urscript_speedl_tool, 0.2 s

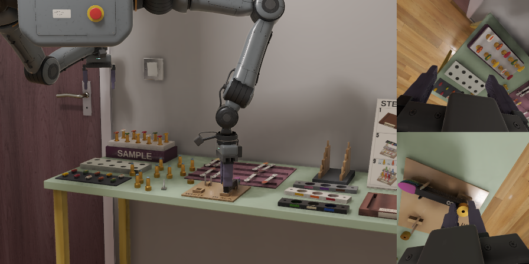R 89 535 1944, 0 100 0, 19 0 -98, 22. L -384 299 2482, 0 100 0, 99 0 13, 94. Base. Camera 582, 0 19 98, 100 0 0

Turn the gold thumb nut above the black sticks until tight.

speedl(in_tool([0.000, 0.000, 0.000, 0.00, 0.00, 0.03]), a=5) # right
rq_move(162) # right
speedl(in_tool([0.000, 0.000, 0.000, 0.00, 0.00, 0.00]), a=5) # left
rq_move(0) # left
set_base([0.000, 0.000, 0.00])
